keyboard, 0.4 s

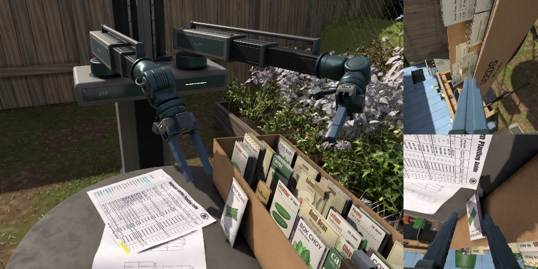R -6 393 640, 41 72 -56, 80 1 60, 44. L 302 325 688, -48 43 -76, 33 89 30, 0. Camera 501, 0 42 91, 100 0 0

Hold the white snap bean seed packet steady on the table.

R> f36 L> f36
